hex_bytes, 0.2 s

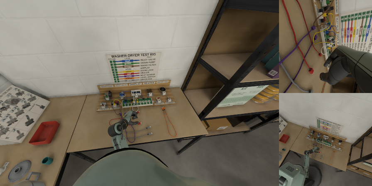R -25 731 392, 69 70 17, -19 -5 98, 14, tips 19 33 148, 20 79 150, 8 52 90, -13 49 80. Base. Head -17 46. Camera 1627, 0 72 70, 100 0 0

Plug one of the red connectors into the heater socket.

8507CE8947F27BC78BE0A800800800800800800800800800800800800800800800800800
